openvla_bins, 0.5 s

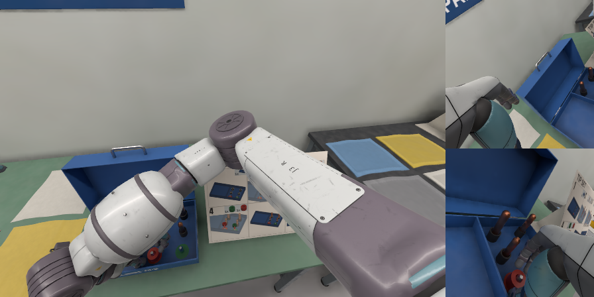R -230 331 537, 5 72 69, 66 -55 52, 39, tips 22 27 154, 30 87 155, 6 85 154. L -553 87 341, -1 74 68, -28 65 -71, 119, tips 22 14 152, 30 -130 154, 6 -130 154. Base. Head -10 42. Camera 649, 0 -74 -67

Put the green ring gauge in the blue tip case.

128 121 121 128 128 128 77 127 130 128 128 127 127 128 129 128 128 128 128 128 128 128 255 128 128 128 128 128 128 128 128 128 128 128 128 128 128
